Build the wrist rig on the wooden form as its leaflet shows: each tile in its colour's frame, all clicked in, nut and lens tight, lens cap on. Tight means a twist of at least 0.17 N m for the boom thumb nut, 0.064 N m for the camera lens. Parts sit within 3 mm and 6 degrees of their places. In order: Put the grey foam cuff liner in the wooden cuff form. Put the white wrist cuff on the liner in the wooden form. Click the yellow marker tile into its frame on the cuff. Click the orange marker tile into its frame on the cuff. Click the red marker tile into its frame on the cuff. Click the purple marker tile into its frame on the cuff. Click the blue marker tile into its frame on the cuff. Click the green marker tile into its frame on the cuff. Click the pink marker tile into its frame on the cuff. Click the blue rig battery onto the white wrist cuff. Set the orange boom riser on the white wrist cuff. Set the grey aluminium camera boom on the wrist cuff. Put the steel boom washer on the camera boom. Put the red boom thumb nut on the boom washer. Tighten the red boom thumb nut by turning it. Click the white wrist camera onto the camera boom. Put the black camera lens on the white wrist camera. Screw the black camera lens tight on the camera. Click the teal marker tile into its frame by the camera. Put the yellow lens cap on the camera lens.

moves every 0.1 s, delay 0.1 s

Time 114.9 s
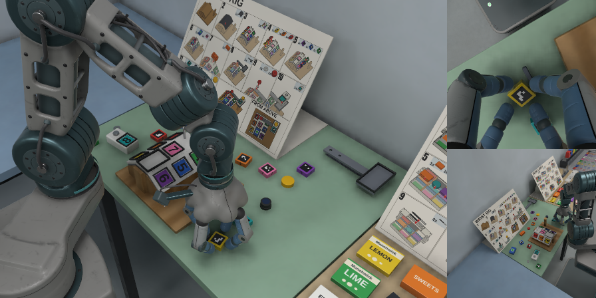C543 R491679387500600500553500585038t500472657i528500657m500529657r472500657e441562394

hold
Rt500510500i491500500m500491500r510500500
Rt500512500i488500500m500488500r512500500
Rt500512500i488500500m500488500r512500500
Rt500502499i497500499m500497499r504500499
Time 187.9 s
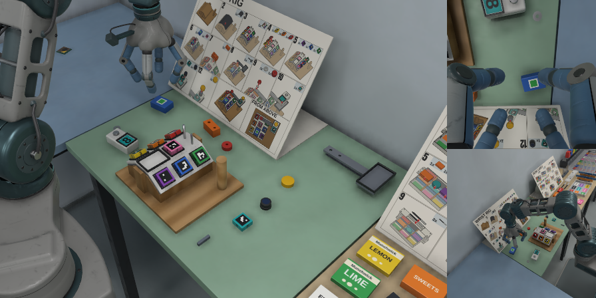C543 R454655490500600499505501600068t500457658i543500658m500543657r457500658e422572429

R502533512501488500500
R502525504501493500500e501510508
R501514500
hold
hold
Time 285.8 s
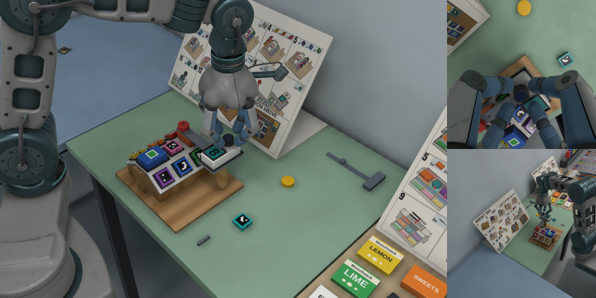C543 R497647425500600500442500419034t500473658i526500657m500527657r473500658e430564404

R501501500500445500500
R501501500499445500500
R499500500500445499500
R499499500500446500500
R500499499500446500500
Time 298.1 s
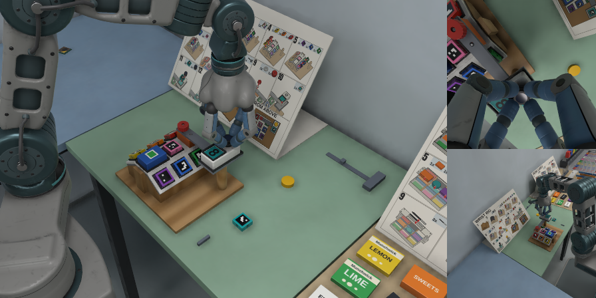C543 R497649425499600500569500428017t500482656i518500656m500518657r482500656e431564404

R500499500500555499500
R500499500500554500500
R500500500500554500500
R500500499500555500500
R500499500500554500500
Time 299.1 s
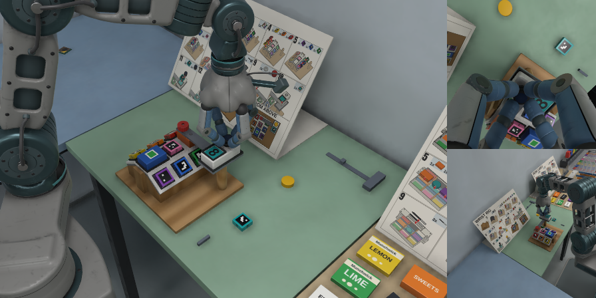C543 R497649425499600500414500449017t500482656i518500656m500518657r482500656e431564404

hold
Rt500503499i494500498m500493497r506500498
Rt500501500i499500500m500499500r501500500
R500498499t500498500i502500500m500502500r498500500
Rt500496500i504500500m500504500r496500500
R500498500t500496499i504500499m500504499r496500499
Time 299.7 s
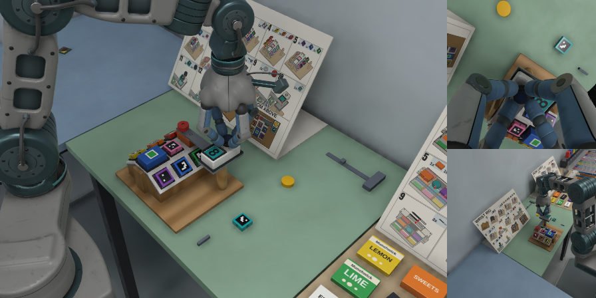C543 R497648425500600500414500449021t500480657i520500657m500520657r480500657e431564404

R500497500500498500500
R500498500500484500500t500497500i503500500m500504500r497500500e498504501
R500499500500469500500t500497501i503500501r497500501
R499500500500456500500m500503501
R501500500500449500500i502500501r498500501
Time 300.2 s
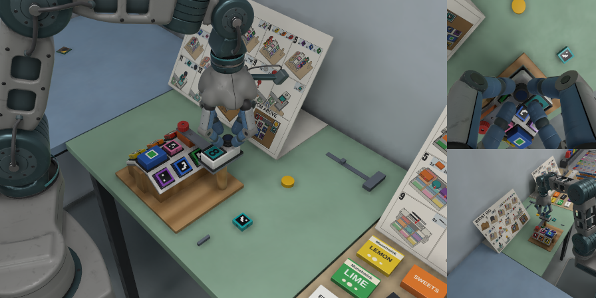C543 R497647425500600500434500425031t500475656i524500656m500525657r475500656e430565404

R501500500500446500500t500499501
R500500500500445500500
R500500499500445500500
R500500499500446500500
R500500500500446500500
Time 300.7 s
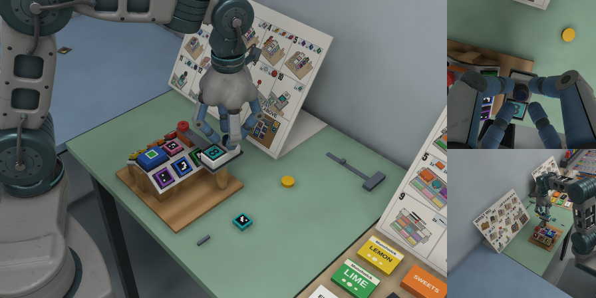C543 R497648425500600500529500404034t500473658i526500657m500526657r474500657e431564404

R500500500500446501500
R500500500500445501500
R500500500500445500500
R500500500500446500500
R500500500500446500500e500502501
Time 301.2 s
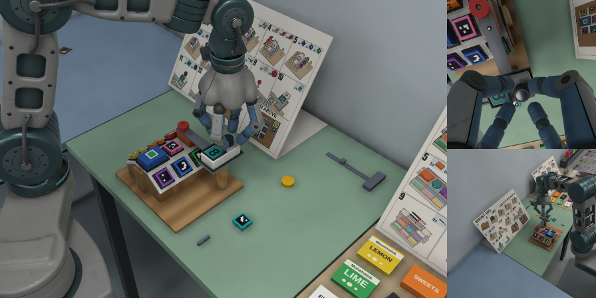C543 R497648425500600500594500466034t500473658i526500657m500526657r474500657e431563404

R501500500500445500500
R499499500500445500500
R500500500500446501500
R501500500500446501500
R500500500500445500500
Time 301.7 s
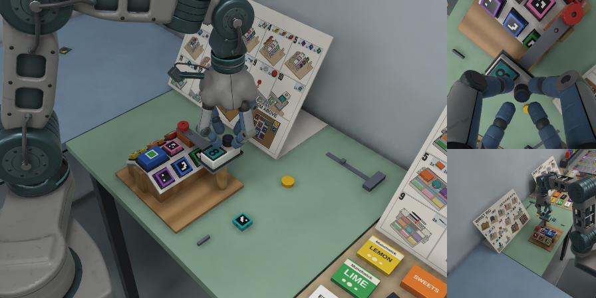C543 R497648425500600500578500562034t500473658i526500657m500526657r474500657e431563404

R500500500500445500500
R500500500500446500500
R500500500500446500500
R500500500500445500500e498502501
R500500500500447500500
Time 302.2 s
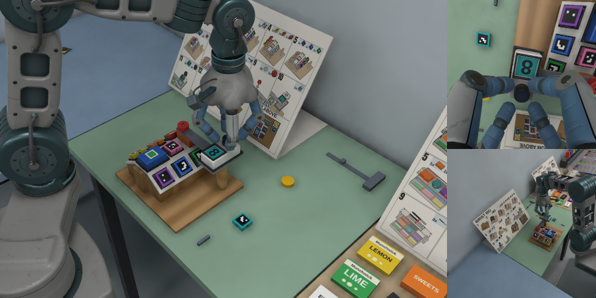C543 R497648425499600500488500599034t500473658i526500657m500526657r474500657e431563403

R500501500500453500500
R500503500500461500500
R500503500500477500500
hold
hold
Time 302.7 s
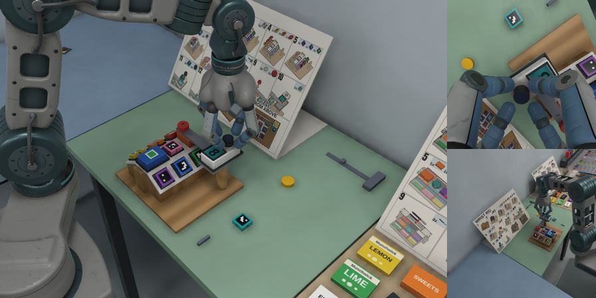C543 R497648425499600500422500562034t500473658i526500657m500526657r474500657e432563403

R500500500500500500500
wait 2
R500499499500500499500t500506500i495500500m500494500r505500500
Rt500512500i489500500m500489500r511500500
Rt500505500i496500500m500496500r504500500
Rt500504498i494500498m500493498r506500498
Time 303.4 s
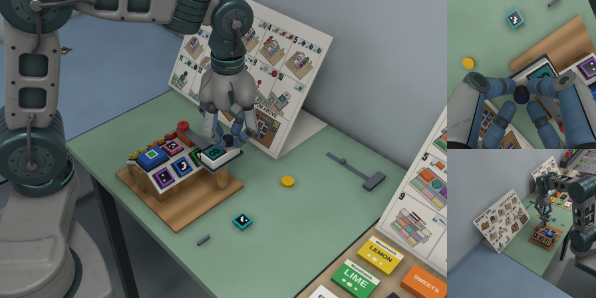C543 R497648425500600500421500562024t500479658i522500657m500522658r478500657e431563403

R500501500t500506496i491500495m500489494r510500495
R500501500500503500500t500509495i486500493m500485492r515500493
R500501500500516500500
R500501500500531500500i488500494
R500500500500544500500t500506497i490500495m500488494r511500494
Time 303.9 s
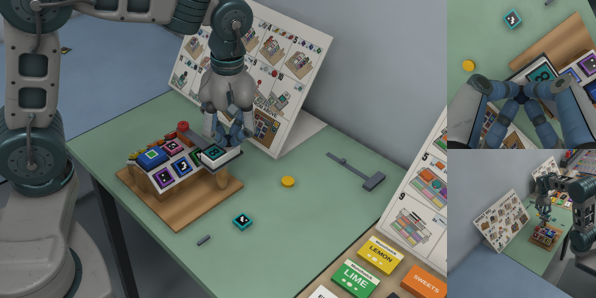C543 R497648425500600500424500566017t500482656i517500656m500518657r482500657e431563403

R500500500500551500500t500507496i489500494m500487493r513500493
R500501500501554500500
R500500500501554500500t500507497
R500500500500554500500
R501500500500554500500
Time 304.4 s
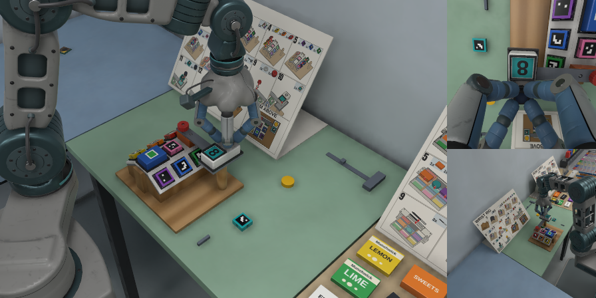C543 R497649425500600500512500599017t500483656i517500656m500518656r482500656e431563403

R501500500500555500500
R501500499501555500500
R500500500501554500500
R500500500500554500500
R500500500500554500500
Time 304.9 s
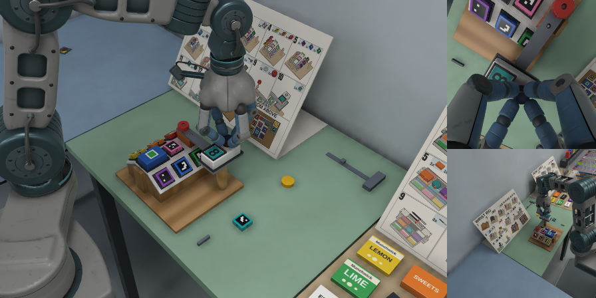C543 R497649425500600500591500542017t500482656i518500656m500518656r482500656e431563403

R500500500501554500500e498504501
R500500499501554500500
R500500499500555500500
R501501500500555500500
R500500500500554499500
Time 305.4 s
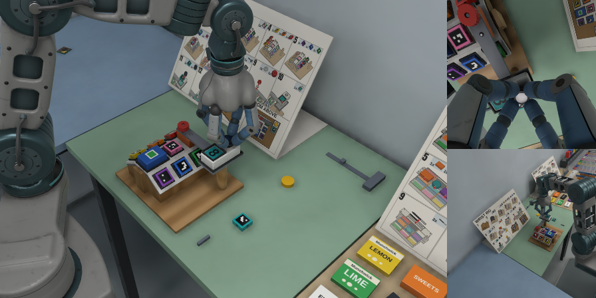C543 R497649425500600500589500453017t500483656i517500656m500518656r482500656e431564404

R500500500500554499500
R500500500500554500500
R500500500501554500500
R500500500501553500500
R500500499500548500500
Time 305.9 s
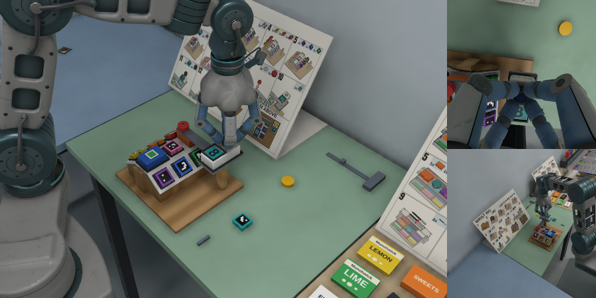C543 R497649425500600500497500400017t500483656i517500656m500518656r482500656e431564404

R500500500500540500500
R500500500500523500500t500505498i491500496m500489495r511500495
R500500500500508500500t500506497i489500495m500488494r512500494
R500501500t500507497m500487494
hold
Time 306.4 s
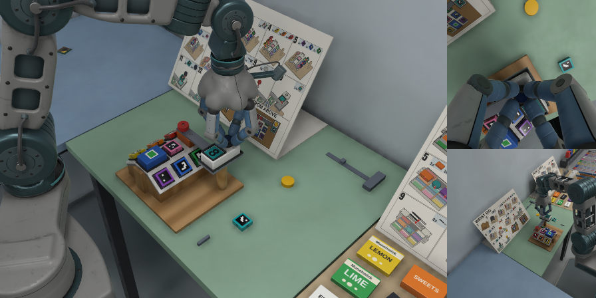C543 R497649425500600500443500418017t500482656i518500656m500518656r482500656e431564404

R500501500500500500500t500505498i491500496m500490496r510500496
R500501500500496500500t500502500i497500499m500497499r503500499
R500501500500492500500t500499500i501500500m500501500r499500500
R500501500500494500500t500497500i503500500m500503500r497500500
R500500499500497500500t500495500i505500500m500505500r495500500
R499491498500497500500t500483500i517500500m500516500r483500500
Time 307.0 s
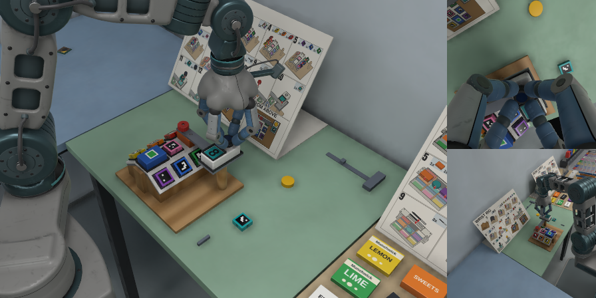C543 R497648425500600500450500413020t500481657i519500656m500520657r480500657e431564404

R498483494500493500500i515500501r485500500
R496486482500480500500t500490500m500511500r489500500
R495493469500467500500t500497501r496500501
R495498463499460500500
R497500464499458500500
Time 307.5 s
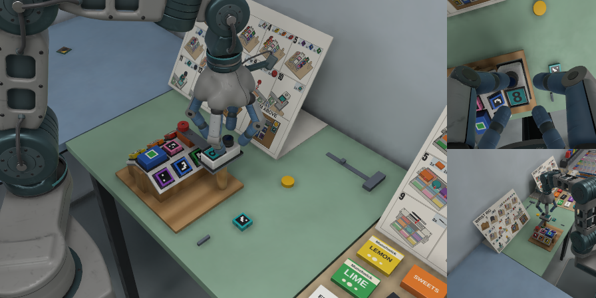C543 R495643418501600500477501403051t500465657i535500657m500535657r465500657e426562401

R505501468499458501500
R513503472499458501500
R516512481499458500500
R514522489500458500500e518507500
R511530494500458500500e519509500
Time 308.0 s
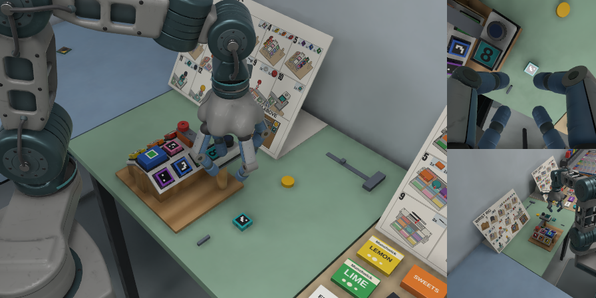C543 R499645402501600500553500415052t500465658i535500657m500536657r464500658e429561398

R508535496499458500500
R506537497499458500500
R505537497500461500500
R503533498500471499500
R502526498500483499500
